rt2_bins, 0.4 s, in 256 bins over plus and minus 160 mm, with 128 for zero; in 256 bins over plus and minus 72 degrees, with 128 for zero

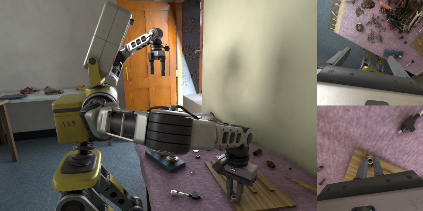R 452 -344 25, 0 0 -100, -56 83 0, 18. L 340 271 373, 0 0 -100, 31 -95 0, 110. Base. Camera 119 -818 472, 19 95 -25, 98 -21 -4

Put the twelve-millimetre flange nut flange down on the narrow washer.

0 126 133 156 128 128 129 255 128 128 128 128 128 128 0 128 128 128
